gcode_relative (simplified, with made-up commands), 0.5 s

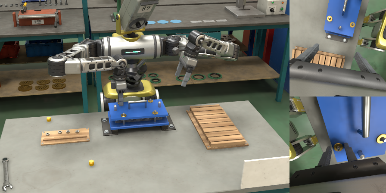R 254 -82 104, 0 0 -100, 100 2 0, 40. L 312 203 233, 1 -31 -95, -100 -1 0, 110. Base. Camera 1962 -243 1002, -88 14 -45, 16 99 1

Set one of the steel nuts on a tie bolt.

T1 G91 G1 X2.3 Y-4.6 Z18.9 A0.0 B0.0 C1.0 S39.7
